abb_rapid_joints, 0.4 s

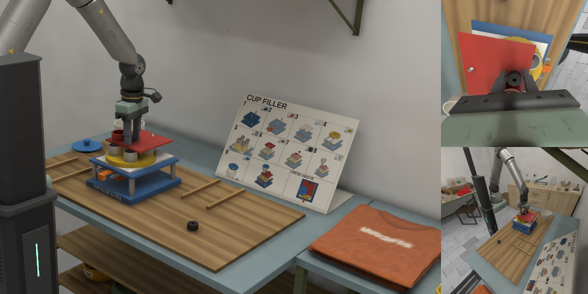R joints 98 27 0 116 -1 37 -113, -27 -446 974, -1 1 -100, -26 97 1, 36. Torso joints 594. Base. Camera -1266 688 1590, 58 -73 -35, -77 -64 5
MoveAbsJ [98.2,27.3,-0.1,116.2,-0.7,36.8,-112.6], vmax, fine, tool0;
g_MoveTo 35.8;
Set_torso [593.8];
Set_base [0.0,0.0,0.0];

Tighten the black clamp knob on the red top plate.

MoveAbsJ [104.6,27.6,7.9,115.9,-6.7,36.8,-139.6], vmax, fine, tool0;
Set_base [-0.2,0.0,0.0];
